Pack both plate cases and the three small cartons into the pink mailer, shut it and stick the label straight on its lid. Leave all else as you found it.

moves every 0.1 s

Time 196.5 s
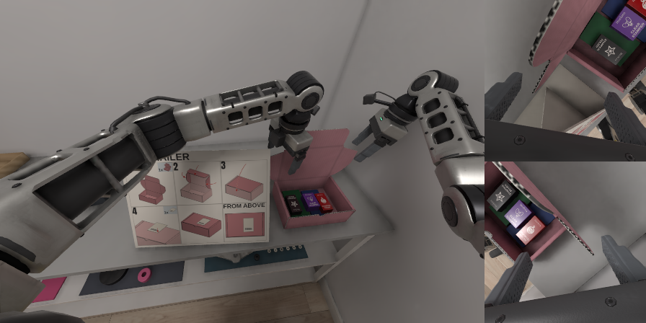C542 R594584354471595512540500592084e593555281 L530583343499598519544518412100e462541314 E510542

hold
hold
L500500500
hold
hold
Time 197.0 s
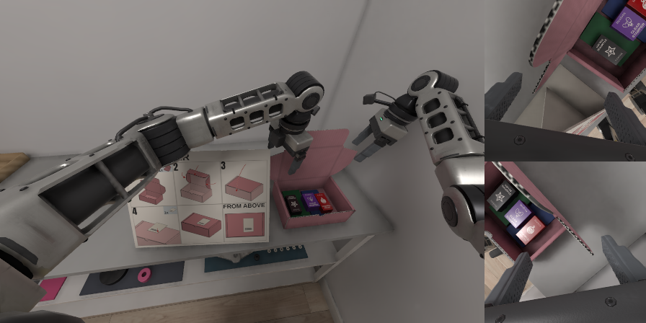C542 R594584354471595513540500592084e593555281 L530583343499598519544518412100e463544313 E510542

R499514501 L500512501
R499527501 L500523503
R499529501 L500524504
R499522500500500500460 L500518502
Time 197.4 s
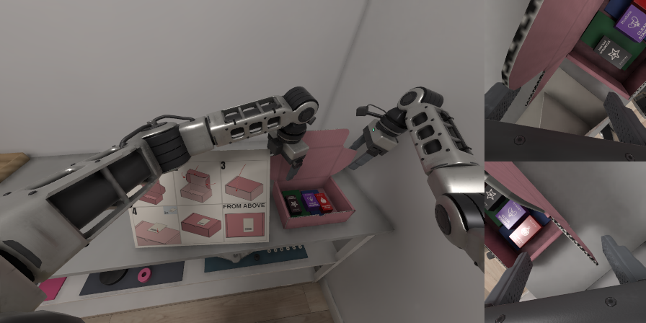C542 R594594354471595512540500592079e592559279 L530591344499598519544518412100e463547312 E510542

R499512500500500500460 L499510500
R500504500500500500460
R500500500500500499460 L500500501
R500499500500500499476
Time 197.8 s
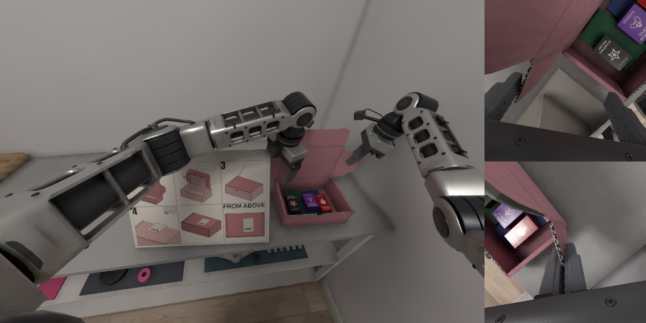C542 R594596354472595512540500592002e592560279 L530593345499598519544518412100e462549312 E510542

hold
R500500500500501500500 L501500499500498500494
R499500498500507500500 L502500496500490502500
R498500496501514500500 L504500493500481503493
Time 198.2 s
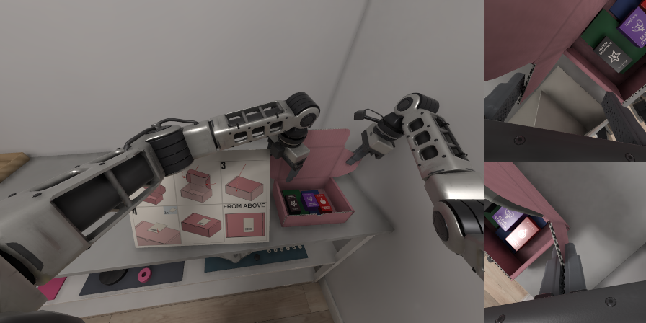C542 R593596353472595514546500589002e592562278 L530593344495598519553519417087e464549311 E510542

R498500495500517500500 L506500492501477502500
R497499496499518500500 L507500492503477501494
R496499496500518500500 L508500494504478498500
R496500496500517500500 L510500494506480496493
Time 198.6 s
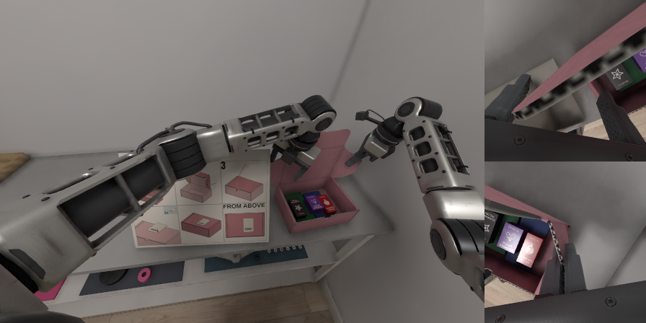C542 R592596351477595522568500573002e593569274 L533593341489597521578522441074e471549309 E510542

R496500496500517500500 L511499495509482494500
R495500497500517500500 L512499497511483493493
R495500497500516500500 L513499499513484492500
R494500497500516500500e492511497 L513500500516485491494
